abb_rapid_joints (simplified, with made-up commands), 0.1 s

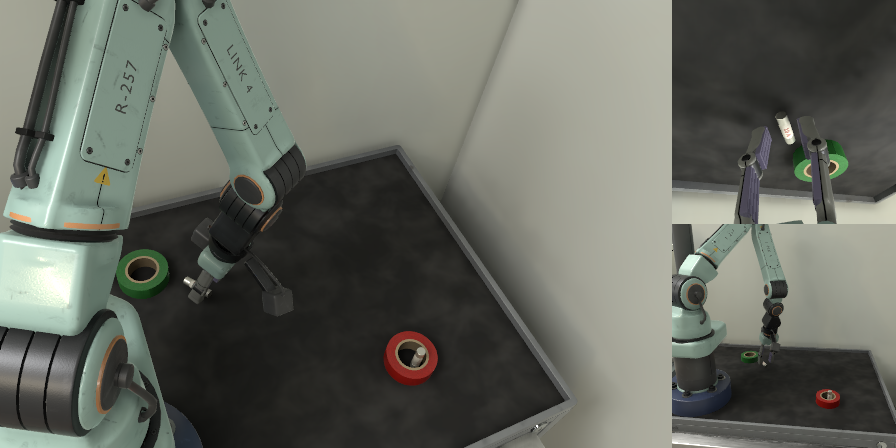R joints -60 46 -34 141 -41 -2 -92, 148 192 32, -18 25 -95, -81 -58 0, 26. Camera 56 -210 660, 34 53 -77, 90 -41 12
MoveAbsJ [-60.1,46.0,-33.8,141.5,-41.4,-1.5,-92.0], v10, fine, tool0;
g_MoveTo 25.8;

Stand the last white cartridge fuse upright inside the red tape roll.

MoveAbsJ [-59.5,48.9,-32.5,140.6,-41.7,-3.9,-92.2], v150, fine, tool0;
